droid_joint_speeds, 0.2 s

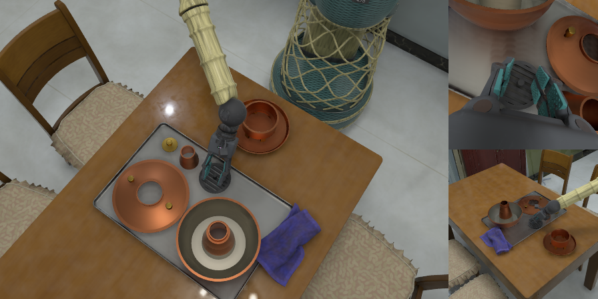R joints 117 47 44 93 66 43 73, 942 -385 840, 63 -12 -77, -19 -98 0, 46. Torso joints 521. Camera 1433 -250 2181, -40 -8 -91, -21 98 0

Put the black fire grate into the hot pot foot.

[-0.02, 0.00, 0.00, -0.01, 0.01, -0.03, -0.02, 0.95, 0.000]
